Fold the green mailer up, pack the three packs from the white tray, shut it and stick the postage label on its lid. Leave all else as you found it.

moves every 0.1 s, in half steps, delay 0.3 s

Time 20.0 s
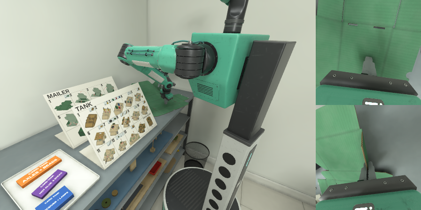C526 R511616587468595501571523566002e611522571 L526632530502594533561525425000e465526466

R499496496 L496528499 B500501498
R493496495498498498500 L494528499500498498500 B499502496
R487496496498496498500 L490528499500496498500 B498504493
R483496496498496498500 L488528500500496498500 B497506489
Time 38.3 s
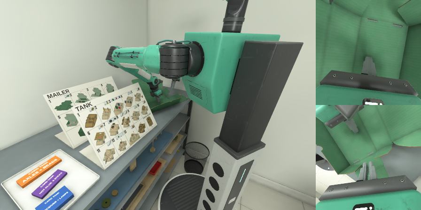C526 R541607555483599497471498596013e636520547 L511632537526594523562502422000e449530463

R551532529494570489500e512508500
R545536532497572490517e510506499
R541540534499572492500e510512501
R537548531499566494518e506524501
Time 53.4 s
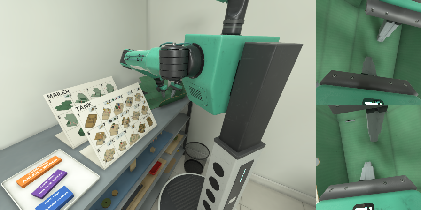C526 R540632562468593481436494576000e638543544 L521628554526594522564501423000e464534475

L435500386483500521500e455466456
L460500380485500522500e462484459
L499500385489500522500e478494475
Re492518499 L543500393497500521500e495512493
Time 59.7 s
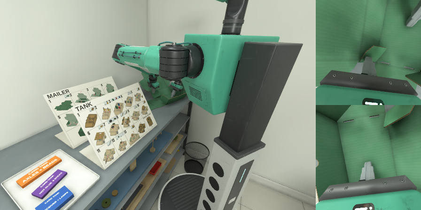C526 R541632562467593482436492576000e640543544 L500620562501593536562528427000e456527469

L487462455493498493500e462468475
L512434432488492486500e455454470
Re492514497 L541426423481482481500e466454475
L533438418477464479500e472462478
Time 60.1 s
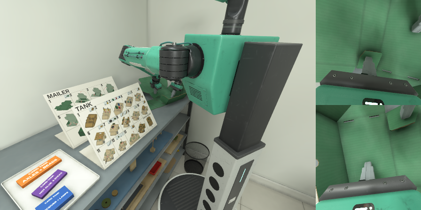C526 R541632562467593482436492576000e640543544 L502622565497594535562529427000e464529475

L508458418473446482512e470470472
L483478424473436484500e467484468
L470496432476432487517e469494470
L463508441480428491500e472500472
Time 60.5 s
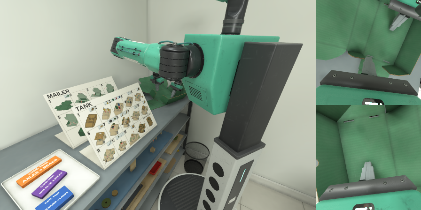C526 R541632562467593482436492576000e640543544 L507608548505597522579510439000e455518468

L462518449483428492516e471502470
L461528455487428494500e478506477
L460536459490428497517
L458540464492428499500
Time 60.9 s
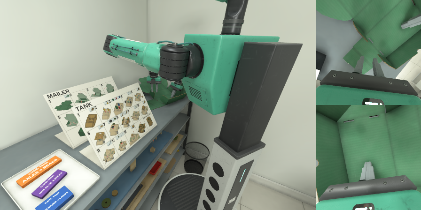C526 R541632562467593482436492576000e640543544 L501608533506599509599495487037e448515461

L461544465492430499518
L468558472494442501500e490524489
L477570481496458501510e501532504
L488564490498478500500e505532507
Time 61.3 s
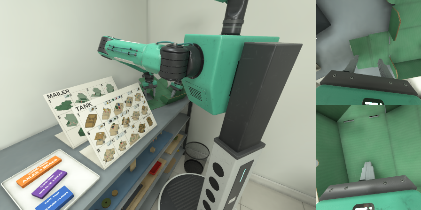C526 R541632562467593482436492576000e640543544 L492616524505600505591493542070e442517455

L495548497
L500532502
L502522502500500500500
L502514500
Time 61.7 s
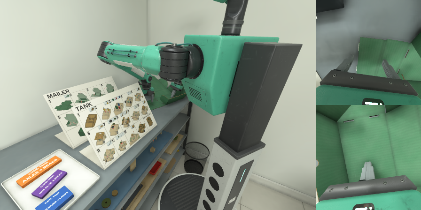C526 R541632562467593482436492576000e640543544 L487630520504600503576495564088e442523455

hold
hold
R505530493 L516508498502498498500
R505532493 L532506497502496498500
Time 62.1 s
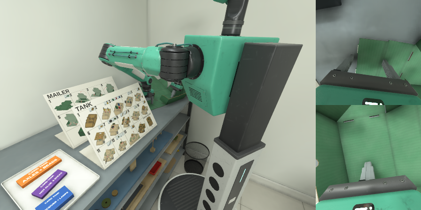C526 R541632562467593482436492576000e640543544 L487633521503600503576496565088e443526456

L535506503
L527504506
L517494506
L515482506
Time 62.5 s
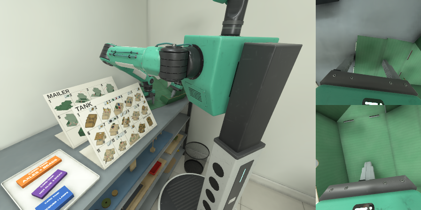C526 R541632562467593482436492576000e640543544 L490633521502600503575497566089e444526457

L516464510
Re488518498 L520452513e502474502
L529448520e510474511
L532454524e510480511
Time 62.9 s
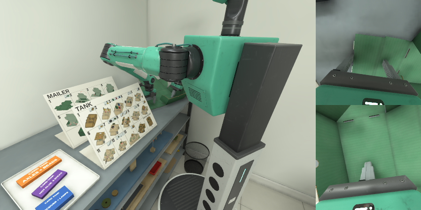C526 R541632562468593482436492576000e640543544 L491631521502600503575497566090e444526458

L515480508e500494500
L492512489
L476542475505500491500
L470554474507498491494
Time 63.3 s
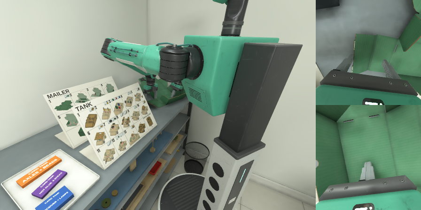C526 R541632562468593482436492576000e640543544 L495620524502600502575497566089e445520459

L479542483509498491500
L495522497509500491494
L507504507508500489500
L512488510508500489494
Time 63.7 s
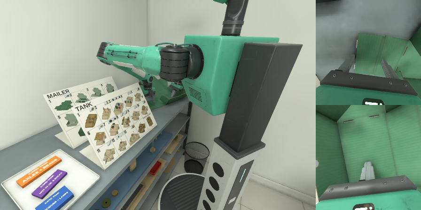C526 R541632562467593482436492576000e640543544 L490630519507600506574491566082e441524454

L510468511509500491500e490490485
L516454516510502488483e490480487
L523458519509502491500e495484497
L532472526507500493473e503496508
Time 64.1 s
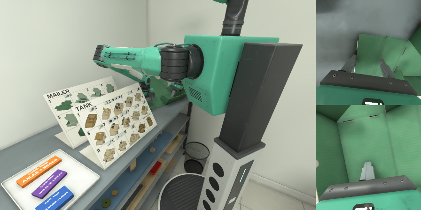C526 R541632562468593482436492576000e640543544 L490629519514598512573481565072e438527449

L526490525505500495500
L518506515503500495476
L509512505
L502514500502500498500
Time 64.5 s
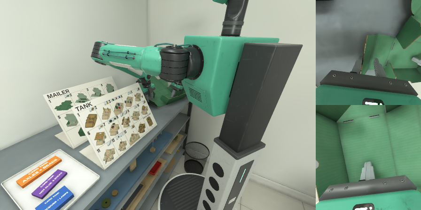C526 R541632563468593483436492576000e640543544 L494621523519597517573475564031e436523447

L500510500
hold
hold
L500502502500500500494
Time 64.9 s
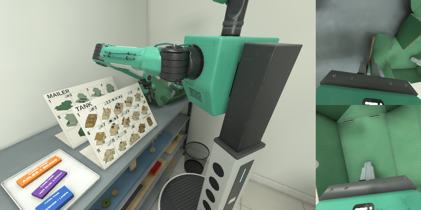C526 R541632563468593483436492576000e640543544 L495624524521596518572472563011e437526448

L500502502500500500494
L500502500498500500495
hold
R503532492 L493500497498500502500
hold
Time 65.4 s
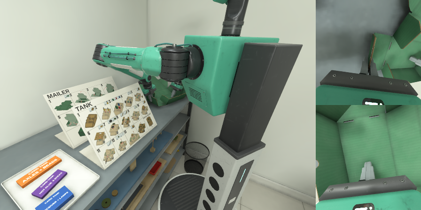C526 R541632562467593482436492576000e640543544 L496624524522596519572471563003e437526448

hold
hold
hold
hold
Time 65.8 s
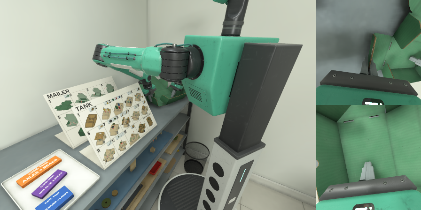C526 R541632562467593482436492576000e640543544 L496624524522596519572471563003e437526448

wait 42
L502492502493498509497
L509482507488498514500
L514472510488498514500
L516466514488498514506
L523458519488500514500
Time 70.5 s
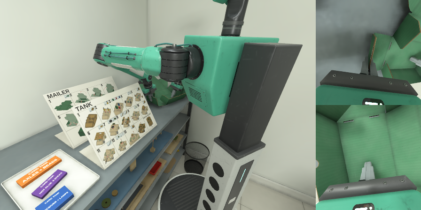C526 R541632562468593482436492576000e640543544 L497623525519597516573475564002e438525449

L530454528488500514500e548464552
L539458535486500516500
L544464540486500518500
L549474543486500518500
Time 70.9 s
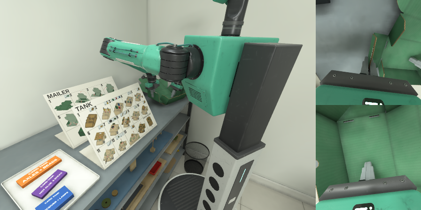C526 R541632562468593482436492576000e640543544 L500615528508600506574490566002e444519458

L549484545486500518500
L547494542490500516500
L539500535494500511500
L519500519497500507500
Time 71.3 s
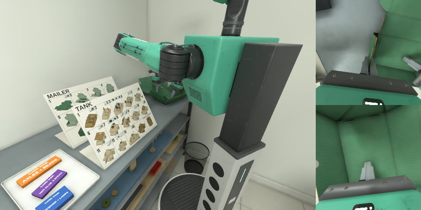C526 R541632562468593482436492576000e640543544 L510607536494600493574509566002e459514471

L500494502502500500510e502492500
L477478483513500490508e453476470
L463462471519502481503e417470443
L471446480519520479500e425468442
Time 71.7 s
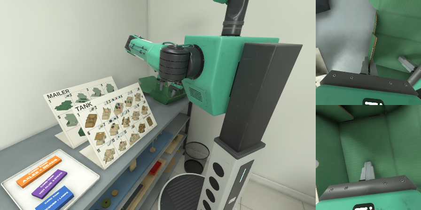C526 R541632562467593482436492576000e640543544 L516607541487598487574518565004e472516480

L490440499518542483500
L511470519519562489500
L521506531521574493496
L523526535523578495500e494534501
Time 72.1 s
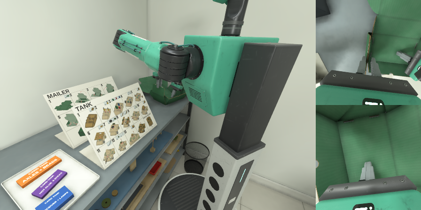C526 R541632562468593482436492576000e640543544 L511597537499600501582500558016e459509471

L523532535523578495500e496540503
L528546538524578499497e503550508
L530564540525578504500e514558516
Re490518497 L534578541525578508497e526564523
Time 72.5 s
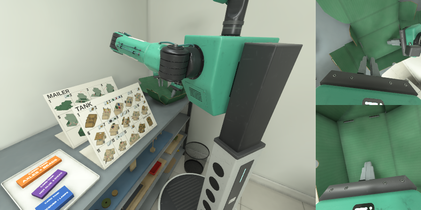C526 R541632562467593482436492576000e640543544 L515598544509598516599490504012e455512467

L532586542525574508500e529570522
L527588532521562507500e531570520
L519584521515544506500
L510568511508524503500
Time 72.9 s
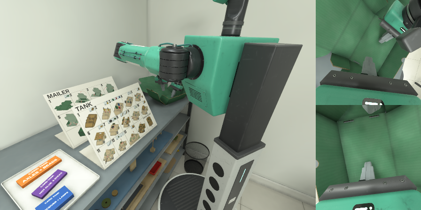C526 R541632562467593482436492576000e640543544 L522613553518595525584498446000e458524471

R503528492 L503548504
R506510497499500496500 L498530500
R511484504 L498520500
R518436515503498495500 L500518498
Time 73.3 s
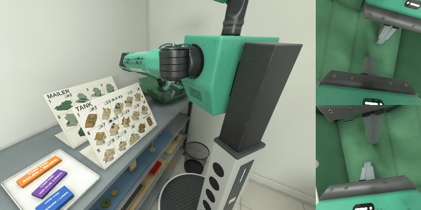C526 R541632562467593482436492576000e640543544 L525629557523593528566506425000e463538474

R520392529505496493500 L499524496
R521388547506498485500e493430509
R522404570506500475540
R517444588504498469540
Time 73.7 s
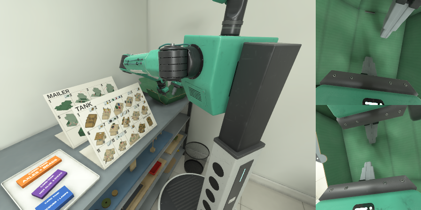C526 R544622565471594483435493575000e642539545 L525632558523593529566507425000e464541473

R514482595500498470540
R511502577499500476540
R508508551500500484540
R504508526501500492539
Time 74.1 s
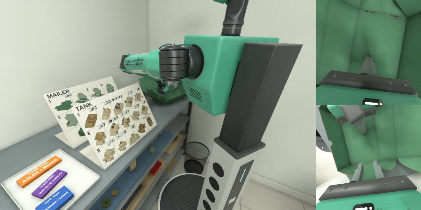C526 R548605581489598486433503574043e636527546 L525632558523593529566507425000e464541473

hold
hold
R502502500500500500500
hold
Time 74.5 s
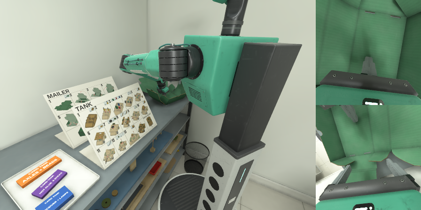C526 R549606591499599486434510574110e624528546 L525632558523593529566507425000e464541473

hold
hold
R500512498502500502500e494502501
R499526496505498503500
R499526496
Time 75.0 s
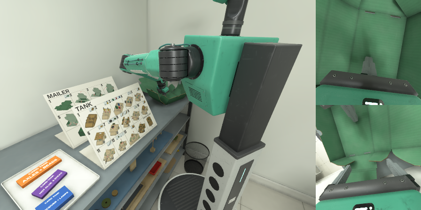C526 R550607591499599486434510574110e624529546 L525632558523593529566507425000e464541473

R504522497
R511510490505500503500
R519502477507500507500
R526500470505500505500
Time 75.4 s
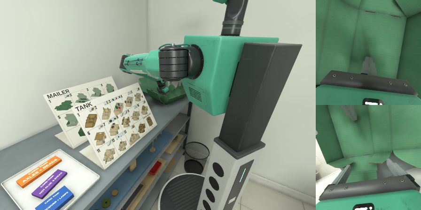C526 R550611590497599487433508574110e625530546 L525632558523593529566507425000e464541473

R528502470503500504500
R524508472505500503500e542492498
R521512475505500505491e534496499
R515512480500500500500e516500500 Le511510506
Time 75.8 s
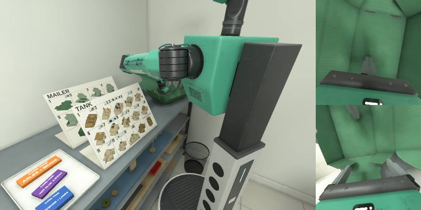C526 R553611587493599492433501574110e634528546 L525632558523593529566507425000e464541473

R512516482493500495479 L501522496
R500520484 L503502493497498505500
R490520485498500498472 L506476489493496507500
R492520485 L512428482489496510500
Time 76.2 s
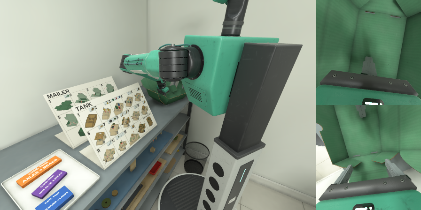C526 R557612582490599495433497574100e642526546 L525632558523593529566507425000e464540474

L511386476486494512500e506416513
Re490508499 L503376463486486512500e501404506
L490384449486478512500e486412490
L459416425489462506500e459428466
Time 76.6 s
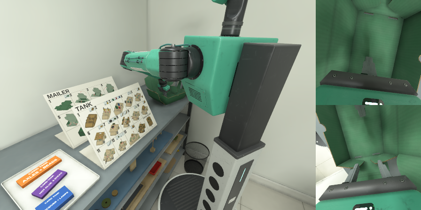C526 R557613580491599494434499575058e642527546 L527625556518595525567507426000e464534475

L428448407492448499508e430446439
L411468402493438491500e413466418
L407480402493432483510e411480406
L408492412492426475500
